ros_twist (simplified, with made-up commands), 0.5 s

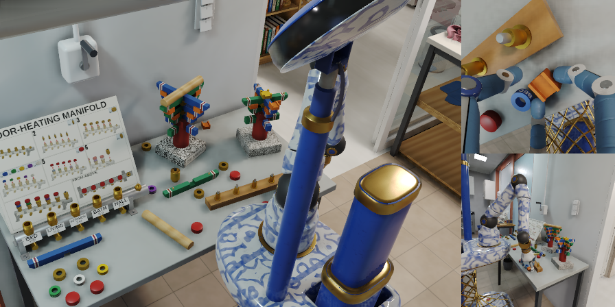R 265 -253 764, 34 11 -93, -89 -28 -36, 41, tips 0 -28 147, 24 14 146, -25 14 146. Base. Camera -528 791 1964, 56 -52 -64, -62 -78 9

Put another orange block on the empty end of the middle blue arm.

twist: {linear: {x: 0.001, y: 0.000, z: -0.006}, angular: {x: 0.00, y: 0.00, z: 0.00}}
gripper: {position: 0.015}
thumb: {thumb_x: 0.000, thumb_y: 0.011, thumb_z: -0.002}
index: {index_x: -0.011, index_y: -0.006, index_z: -0.002}
middle: {middle_x: 0.012, middle_y: -0.008, middle_z: -0.002}
cmd_vel: {linear: {x: 0.000, y: 0.000}, angular: {z: 0.000}}
